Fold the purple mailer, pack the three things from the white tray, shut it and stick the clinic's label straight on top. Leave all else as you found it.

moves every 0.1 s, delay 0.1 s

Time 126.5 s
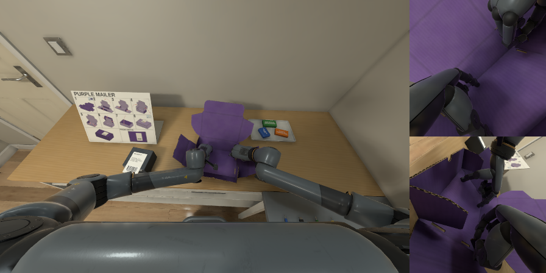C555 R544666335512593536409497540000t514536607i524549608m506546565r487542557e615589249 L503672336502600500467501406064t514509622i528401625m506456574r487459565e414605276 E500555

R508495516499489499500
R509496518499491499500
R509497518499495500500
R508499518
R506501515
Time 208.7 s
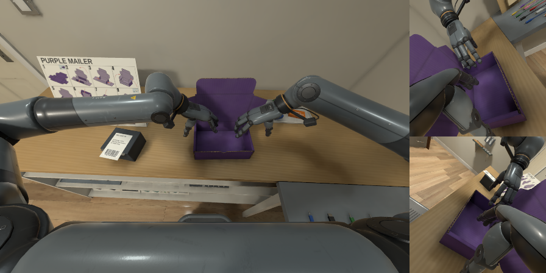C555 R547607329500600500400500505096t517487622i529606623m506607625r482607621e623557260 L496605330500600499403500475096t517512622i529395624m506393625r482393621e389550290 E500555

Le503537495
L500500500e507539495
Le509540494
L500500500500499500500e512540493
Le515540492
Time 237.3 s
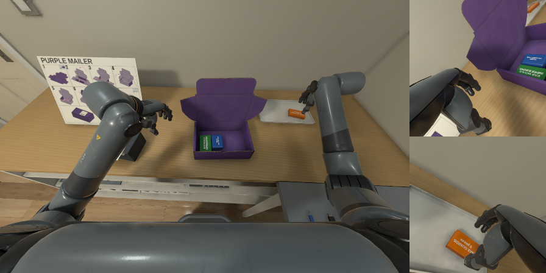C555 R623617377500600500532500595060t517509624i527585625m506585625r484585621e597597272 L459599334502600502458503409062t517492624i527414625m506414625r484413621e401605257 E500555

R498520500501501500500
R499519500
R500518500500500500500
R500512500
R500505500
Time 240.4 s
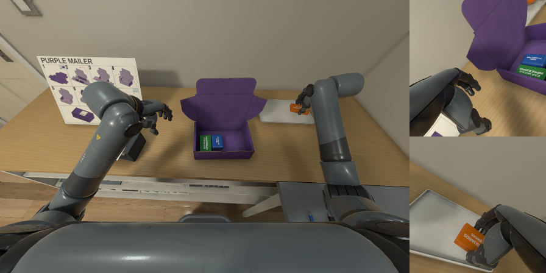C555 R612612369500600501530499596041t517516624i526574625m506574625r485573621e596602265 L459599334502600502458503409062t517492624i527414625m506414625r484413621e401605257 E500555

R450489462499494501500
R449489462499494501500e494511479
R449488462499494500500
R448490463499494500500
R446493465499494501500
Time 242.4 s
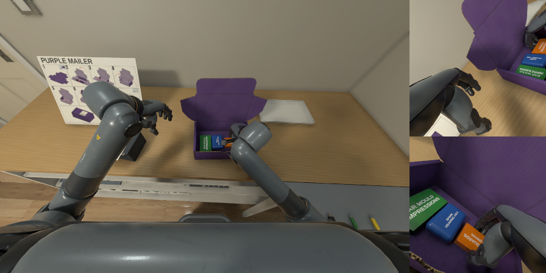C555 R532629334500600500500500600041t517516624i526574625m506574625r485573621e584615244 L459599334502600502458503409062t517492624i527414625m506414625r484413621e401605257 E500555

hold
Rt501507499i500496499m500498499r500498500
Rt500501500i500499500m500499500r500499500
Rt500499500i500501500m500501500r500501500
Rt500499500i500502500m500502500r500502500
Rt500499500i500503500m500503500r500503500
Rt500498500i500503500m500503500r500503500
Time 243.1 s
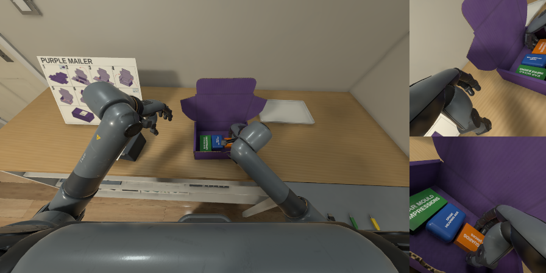C555 R532629334500600500500500600045t517514624i526575625m506575625r485575622e584615244 L459599334502600502458503409062t517492624i527414625m506414625r484413621e401605257 E500555

Rt500493500i501509500m500509500r499510500
Rt500495500i501507500r499508500
Rt500497500m500505500
hold
Rt500501500
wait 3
R500494500
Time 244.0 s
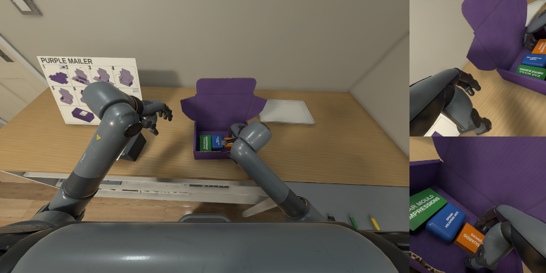C555 R532629334500600500500500600058t517510624i527584625m506584625r484584622e584615244 L459599334502600502458503409062t517492624i527414625m506414625r484413621e401605257 E500555

R500483499
R501475499
R500474500
R500481500
R500491500
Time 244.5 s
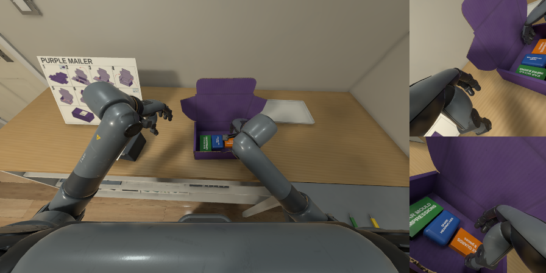C555 R532620334500600500500500600058t517510624i527584625m506584625r484584622e583615248 L459599334502600502458503409062t517492624i527414625m506414625r484413621e401605257 E500555

hold
hold
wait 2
R500501500
Re502495498 Le499496496
Re502491496 Le499493493
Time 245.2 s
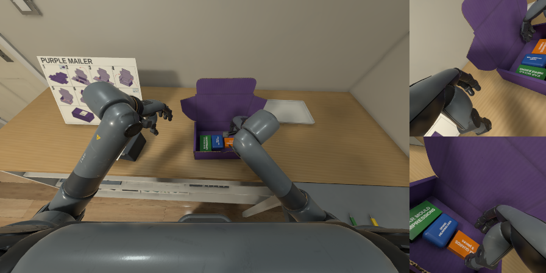C555 R532618334500600500500500600058t517510624i527584625m506584625r484584622e583615249 L459599334502600502458503409062t517492624i527414625m506414625r484413621e401605257 E500555

Re502489494 L500501500e499491491
Re501488493 Le500490490
Re501486492 Le500488489
R500501500e502484491 Le500487488
Re502483491 Le500485488
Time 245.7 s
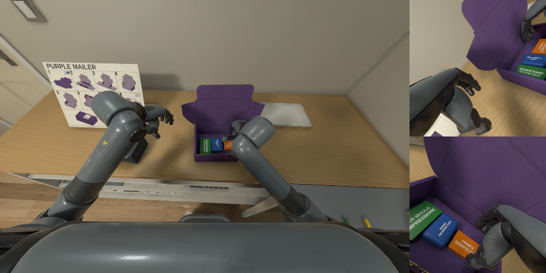C555 R532625334500600500500500600058t517510624i527584625m506584625r484584622e584616246 L459606334502600502458503409062t517492624i527414625m506414625r484413621e401607252 E500555

Re502481491 Le500484487
Re502480491 Le500482487
Re501480492 Le500482487
Re501480492 Le501482488
Re500480493 Le501482488
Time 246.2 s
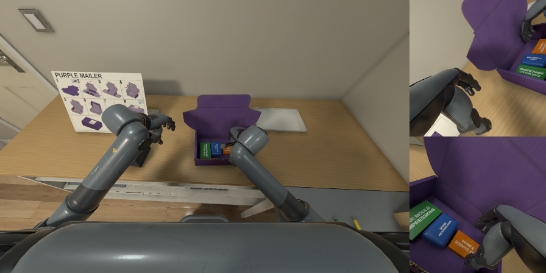C555 R532636334500600500500500600058t517510624i527584625m506584625r484584622e584616241 L459617335502600502459503409062t517492624i527414625m506414625r484413621e401609246 E500555

R500500500e500480493 Le501482489
Re500480494 Le502482489
Re500480494 Le502481490
Re499480495 Le501481490
Re499480495 Le502481491
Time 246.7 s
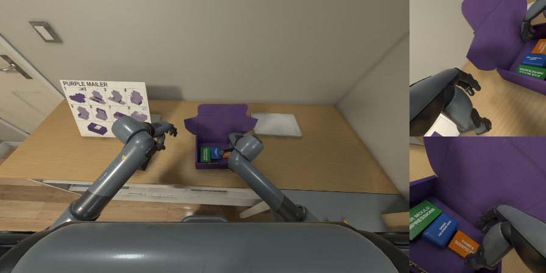C555 R532647334500600500499500600058t517510624i527584625m506584625r484584622e585616238 L459628335502600502459503409062t517492624i527414625m506414625r484413621e401610241 E500555

R500500500e499480496 Le502481491
Re499480497 L499500499e502481492
Re499482497 Le502483493
Re498486498 Le502487495
R500499500e498490499 Le502490497
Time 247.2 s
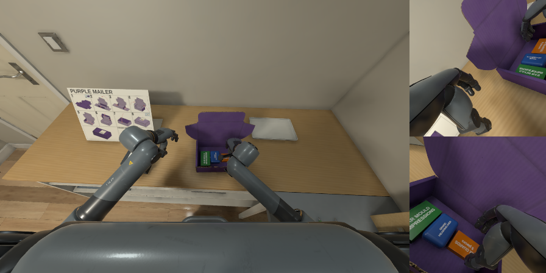C555 R532657334500600500499500600058t517510624i527584625m506584625r484584622e584616236 L459638334502600502459503409062t517492624i527414625m506414625r484413621e402610236 E500555

Re499492499 L500499500e502493498
Le501494499
hold
hold
hold
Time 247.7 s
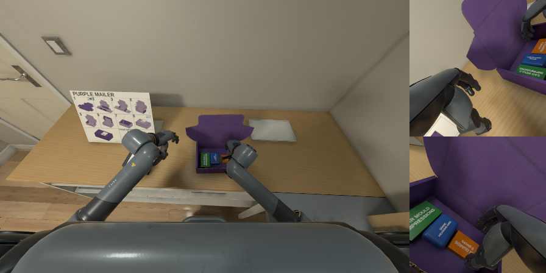C555 R532660334500600500499500600058t517510624i527584625m506584625r484584622e584615235 L459642334502600502459503409062t517492624i527414625m506414625r484413621e403610235 E500555

hold
R500497499506494501500t500503500i500497500m500496500r500496499 L505499507500498494500
R500496498512488502500t500509500i499491500m500490500r501491499 L510499515501495487500
R500495496516484503500t500511500i499489500m500488500r501488500 L512499526501494486500
R500495496518481504500t500511500i499488500m500487500r501488500 L514500533500495489500
R500499497517483503500t500510500i499487500m500488500r501488500 L518500528500497494500
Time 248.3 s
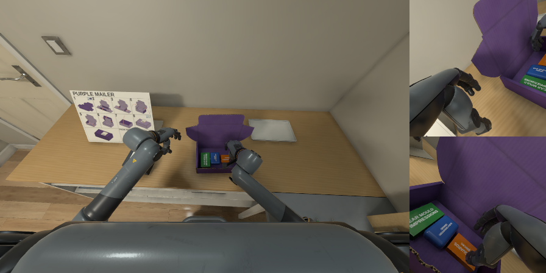C555 R532659333496599515485485598043t517517624i526576625m506575625r485576621e589612230 L463641341516599503465509407062t517492624i527414625m506414625r484413621e407612238 E500555

R500506498513488502500t500510500i499494500m500494500r500495500 L522500517
R499512499507493502500t500504499i499494499m500495499r500495500 L523500506
R499515499t500504499 L520500499
R500516500i500497499 L511500498
R500516500t501506499i500496499m500498499 L504500499
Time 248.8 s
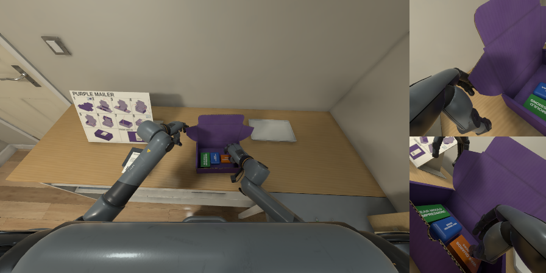C555 R531662333488594532467466588019t517528623i525564624m506564624r486564621e592610223 L474641349521598503468510406062t517492624i527414625m506414625r484413621e414615247 E500555

R500514500t500502500i500500501m500500501
R500512500t500502500i500499500m500499500
R500509499t500504499i500497499m500498499
R501508500t500495502i500501500m500501500
R500507502t500492503
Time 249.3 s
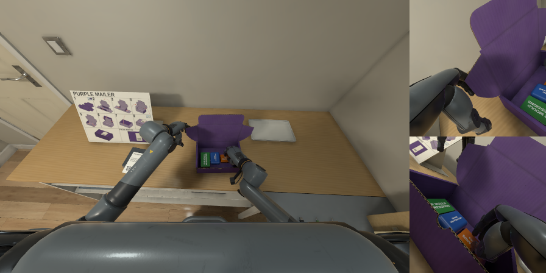C555 R531668333488594532467466588008t517537621i525561624m506562624r486564621e589612223 L475641349521598504468511406062t517492624i527414625m506414625r484413621e415616248 E500555

Rt499489504m500502501
Rt499488503
Rt499487503
Rt499485503
Rt499484503 L500501502
Rt499483503
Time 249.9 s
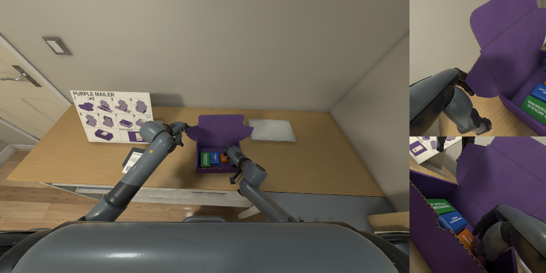C555 R531667333488594532467465588010t517537622i525563625m506563625r486564621e589612223 L475641349521598504468510406062t517492624i527414625m506414625r484413621e415616247 E500555

Rt499482503
Rt499482504
Rt499481504 L500500501
Rt499481503 L500501495500498499500
Rt499480503 L499502485499496499500
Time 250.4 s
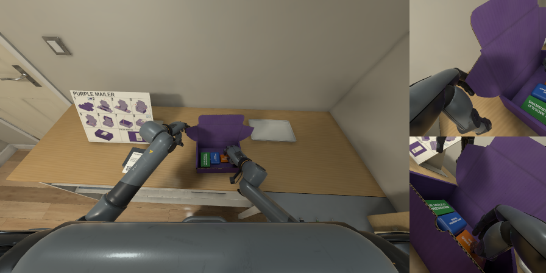C555 R531667334488594533467465588012t517535623i525563625m506563625r486564621e589612223 L475641349521598504468511406062t517492624i527414625m506414625r484413621e415615247 E500555

Rt499479502 L502503477498494499500
L506505474498492498500i500501500
Rt499478502 L511506476499491497500
L515507479499491497500
Rt499478503 L518507483500491497500
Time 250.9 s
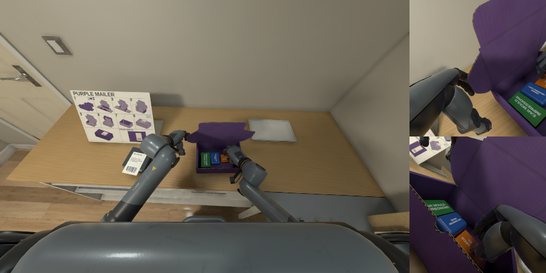C555 R531667334488594533467465588014t517533623i525563625m506563625r486564621e589612223 L477643337525597505482510402063t517492624i527413625m506414625r484413621e419618234 E500555

L521507487502490496500i500503500
Rt499478503 L523506491505490495500
Rt499477502 L524504496507491495500
Rt499477502 L524503501509491495500e520499485
L524502505510491494500e514498491
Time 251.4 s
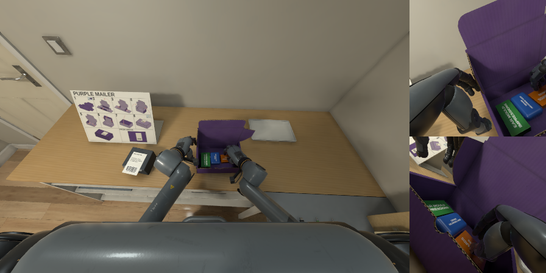C555 R531667334488594533467465588015t517532623i525563625m506563625r486564621e589612223 L488645332531593518503518402061t517492624i527415625m506414625r484413621e432619221 E500555

Rt499477502 L524503508511492493500e515499493
Rt499477502 L524503511512492493500i500499500e520501496
L522503514512491494500e522501500
L520504516510492495500i500498500e521502505
L517505516508493496500i500497501e515502510
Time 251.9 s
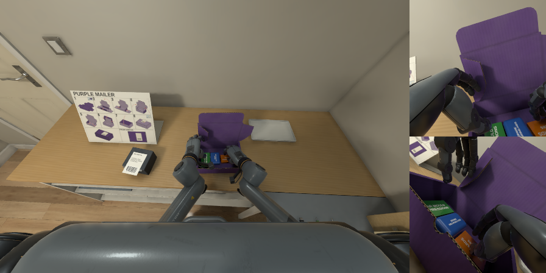C555 R531667334488594533467465588015t517531623i525563625m506563625r486564621e589612223 L499646338536583542523536410061t517492624i527416625m506414625r484413621e442619218 E500555

L512505515507494497500e506503514
Rt499477502 L508504512505496499500i500497500e498503514
L504503509503498500500e494503513
L502502506502499500500i500497500e494502509
Li500496500
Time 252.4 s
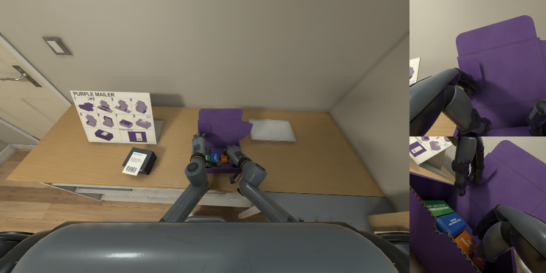C555 R531667334488594533467465588016t517531623i525563625m506563625r486564621e589612223 L503648344534578553531544416061t517492624i527416625m506414625r484413621e445621224 E500555

Li500495500
hold
hold
R501501501500500500500
Li501495499
Rt499482501
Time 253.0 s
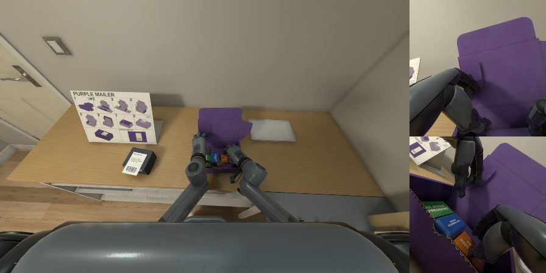C555 R531666334487593533467465587023t517523625i525563625m506563625r486564621e589612223 L503648344534577554532544416061t517492624i527415625m506414625r484413621e444621225 E500555

Rt499488501
Rt498491501
R500500501500500500500t498493500 Li500495500
Rt498495500 L500500502
Rt499498500
Rt500502500 Li500498500
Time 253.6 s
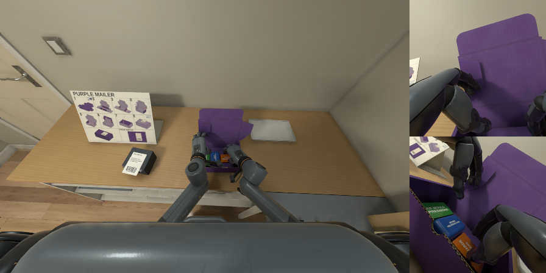C555 R530665335487593533467464587029t516518625i525563625m506563625r486564621e589611223 L503648344534577553531544416063t517492624i527412624m506414625r484413621e444621224 E500555

Rt500505500 Li500499500
R500501500t500507499 Li500501500
Rt501509499
Rt501505499i500503500m500502500r500502500 L500500499499501500500t500498500i500502500m500502500r500502500
Rt501497499i501508500m500508500r499508500 L498498491496505505500t500492500i499508500m500508500r501508500e484500501
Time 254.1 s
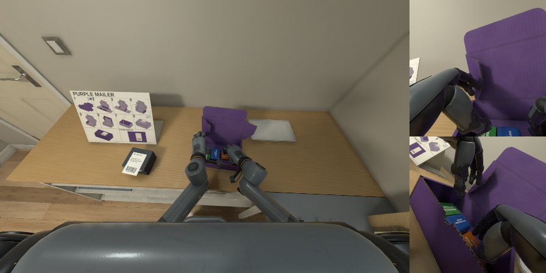C555 R531666334487593533467465587022t516525625i525563625m506563625r486564621e589612223 L503648344534577553532544416063t517492624i527411624m506414625r484413621e444621224 E500555

Rt500489499i501513500m500513500r499510500 L497495480492509510500t500488500i499513500m500512500r501512500e467500506
Rt500484500i502516500m500515500r499517500 L495494471488513514500t500489500i499513500m500512500r501512500e462498507
Rt500485500i501515500m500515500r499516500 L495494467486517517500t500490500i499512500m500512500r501512500e467496507
Rt500489500i501510500 L502496476490520519500t500491500i499512500m500512500r501512500e473497515
Rt500493500m500506500 L508501491497521519500t500491500i499510500m500505500r501506500e478498526
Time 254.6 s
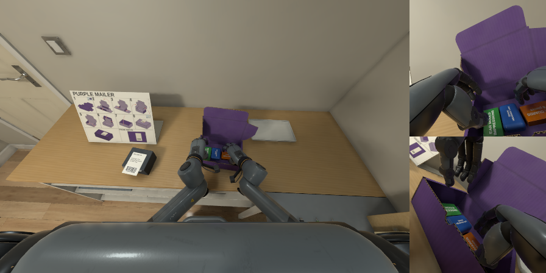C555 R531666334487593533467464587051t517513624i527581625m506580625r484581621e589612223 L501646332526590534507534406036t517480624i526426624m506428625r485428621e430620226 E500555

Rt500495499 L511516504503519516500t500497500i500505500m500505500r500505500
R500500500 L511530511506516512500t500496500i500503500
R501494497499500499500t501500500 L507536509504510506500t500500499i500501500m500501500
R504486495498501499500t500501500 L502535503502504502500t501493498i500504499m500502499
R512471497497500499500 L500528500t500499500i500501500m500501500
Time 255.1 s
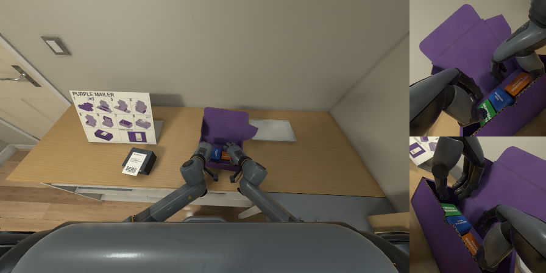C555 R531665334488594533467465588064t517505623i527586625m506586625r484586621e590611222 L505656332512594532469534411019t517472624i525436625m506437625r486437621e423619237 E500555

R522458499494500500500t500501500 L500521499t500495499i500503499m500502499
R538462502489499500500t500501500 L501516499t501491498i500505499m500503499
R552475505485499500500 L500518499t500502501i500499501m500499500
R560483508484499500500 L499516500500500500500t501506502i500497501
R561484511485499502500 L499509500t500512504
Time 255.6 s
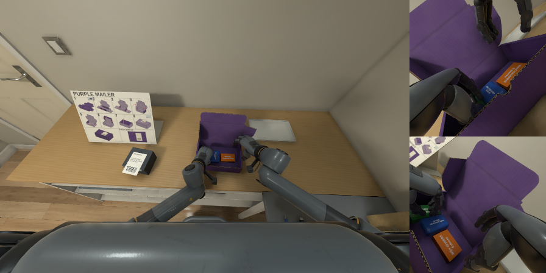C555 R547648334488598518466479592063t517507623i527586625m506586625r484586621e612592231 L506666333512594532468534412004t517460621i525442623m506439624r486437621e425620237 E500555

R555487521490499505500 Lt500514504i500495501
R545491532495500508500 L499509500t499516504
R521495535498500507500 Lt499518504i500499500
R494497531 Lt499520504i500501500
R478501516 Lt499522504
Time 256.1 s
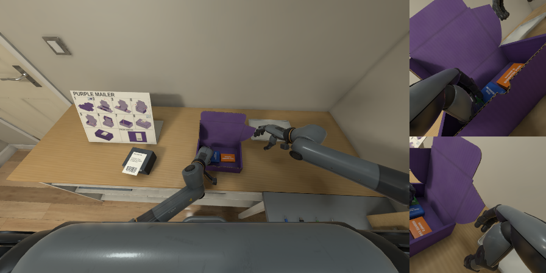C555 R571642345479598503466489593062t517507623i527586625m506586625r484586621e625564246 L506666333512594533468535412008t517460621i525436625m506437624r486437621e425620237 E500555

R476501502 Lt499523504
R484501498 Lt499524504
Lt499525504
Lt499527504
R500500501 Lt499528504
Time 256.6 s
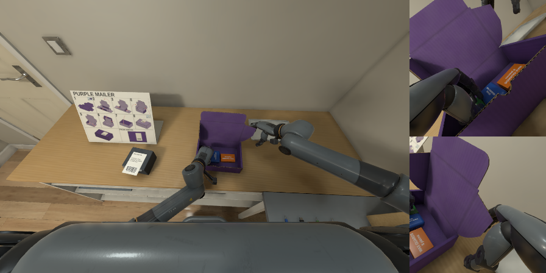C555 R562642348478598503466490594062t517507623i527586625m506586625r484586621e622572249 L506666333512594533469535412009t517462621i525437625m506437624r486437621e426620237 E500555

R500500499500501500500 Lt499529504
R502502486499508500500 Lt499530504
R503504473499516501500 Lt499531504
R499505469499517502500 Lt499531503
R494505472498513502500 Lt499532503
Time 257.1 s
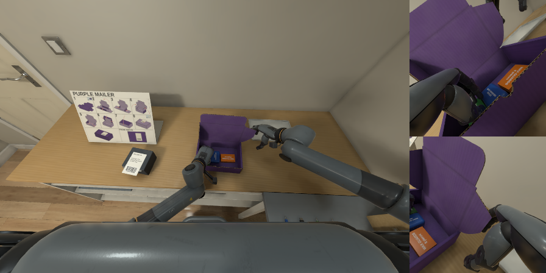C555 R563643342478598505477490597062t517507623i527586625m506586625r484586621e622575241 L506665333513593533469535412012t517465622i525437625m506437624r486437621e426620237 E500555

R488506478499510502500
R483507483500509503500 Lt499532502
R480507487501509504500i500497500
R478505490503510505500i500497500e477529479 Lt499530501
R476504495506510505500i500497500
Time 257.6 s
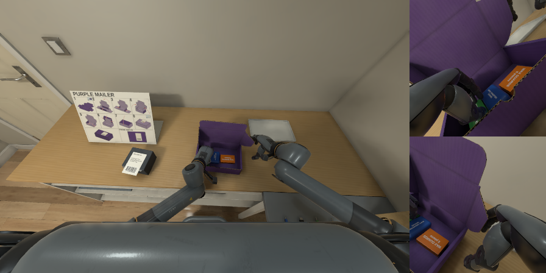C555 R557645331475596510499490599063t517507623i527587625m506586625r484586621e614588226 L506665334513594533468535412015t517469624i525437625m506437624r486437621e425620237 E500555

R476503500508509505500
R476502505510509505500
R476502509511509506500
R477502512512509506500i500500501 Lt499529501
R479503515512509506500i500501501
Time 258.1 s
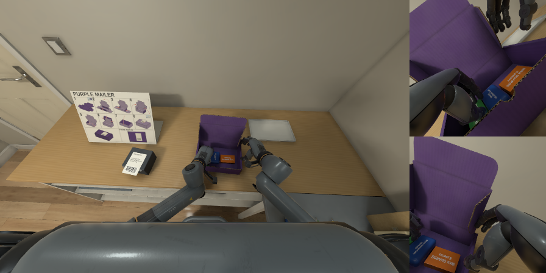C555 R545646332469590530519475595061t517507623i527584624m506586625r484586621e594606215 L506665334513594533468535412016t517469624i525437625m506437624r486437621e425620237 E500555

R481504517511509505500i500502500
R484504519510508504500i500503500
R487505518508507503500i500504500e456512502
R491505515506506502500i500505500e471507505 Lt499528501
R495504511504504501500e484504505
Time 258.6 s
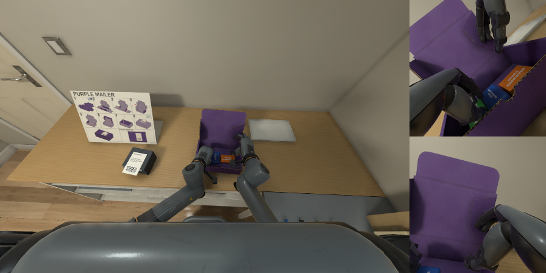C555 R537647341469580551536460584061t517507623i527584625m506586625r484586621e566616211 L506665334513594533468535412015t517469623i525437625m506437624r486437621e426620237 E500555

R497503508502501500500e493502505
R498502505501500500500i500504500e498502503
Ri500504499e500501502 Lt498527502
hold
R500501503i500505499
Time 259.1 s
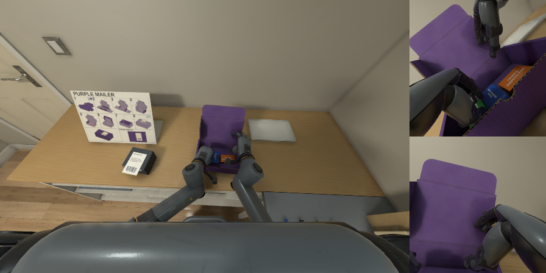C555 R535648344471577556540456581062t517507623i527585625m506586625r484586621e561617212 L506665334513594533468535412016t517469622i525437625m506437624r486437621e425620237 E500555

R500501502499499499500t500503500i500499500m500498500r500498500
R501499493496496495500t500509501i499492501m500492500r501492500 Lt498526502
R501497481491492491500t500513501i499487501m500488500r501488500
R501496472487488487500t500512500i499488500m500488500r501488500
R501494467485486485500t500509500i500495500m500495500r501493500 Lt498525503
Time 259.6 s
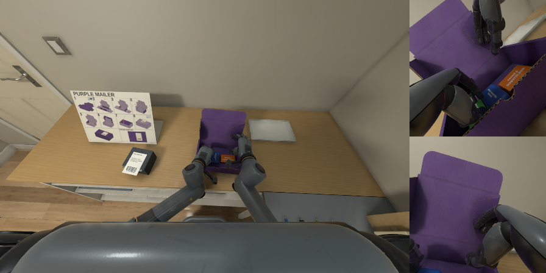C555 R536647340473582550532459585047t517515624i526577625m506579625r485579621e571616212 L506665333513594533468535412016t517469622i525437625m506437624r486437621e426620237 E500555

R499485471487487484500t500503500i500496500m500494500r500495500e551480511
R495474479491491484500t500503500r500497500e534487516
R491461493497496485500t500502499i500497499m500498499e513499522
R489450505502501487500i500499500m500499500e497510528 Lt498525502
R491447513504503490500t500501500r500499500e491513534
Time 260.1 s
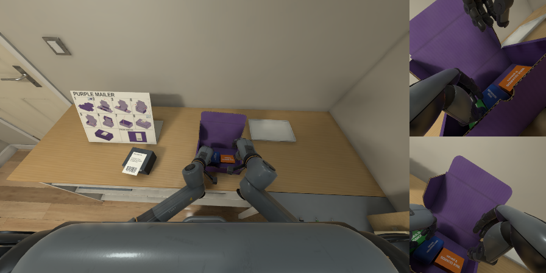C555 R535636327491594532507468595029t517523624i526569625m506570625r485570621e591609218 L506665334513594533468535412015t517469623i525437625m506437624r486437621e425620237 E500555

R495449516503502493500
R500451518501501496500 Lt498524502
R503454519
R504462516
R503472512
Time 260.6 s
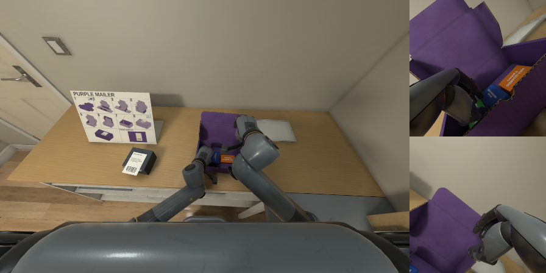C555 R534608335503593537507463593028t517524624i526569625m506569625r485569621e586615238 L506665333513594533468535412015t517469623i525437625m506437624r486437621e425620237 E500555

R501485508
hold
hold
Lt499523502
hold
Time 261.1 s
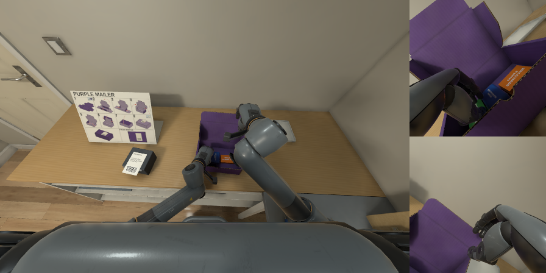C555 R534600338503593537507463593028t517524624i526569625m506569625r485569621e584615245 L506665333513594533468535412015t517468623i525437625m506437624r486437621e425620237 E500555

hold
hold
R501502504
hold
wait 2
R501500511501500500500e503498506
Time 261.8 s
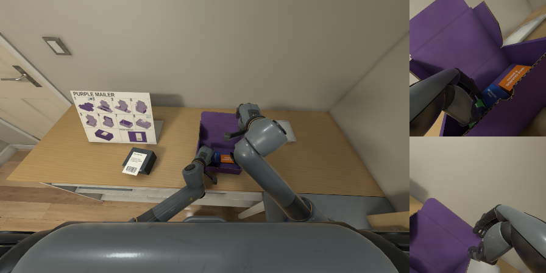C555 R534601339503593537507463593028t517524624i526569625m506569625r485569621e584615245 L506665333513594533468535412015t517468623i525437625m506437624r486437621e425620237 E500555

R502499521502500500500e503497513
R503500528502500500500
R503504528502500500500
R502511521
R501518512
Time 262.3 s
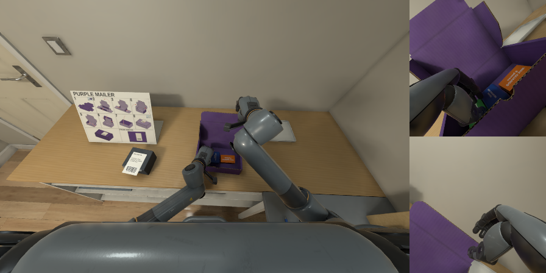C555 R536601350503592540507460591028t517524624i526569625m506569625r485569621e584614251 L506665333513594533468535412015t517468623i525437625m506437624r486437621e425620237 E500555

R501520506
R501518503 Lt498523503
R500511502
hold
hold
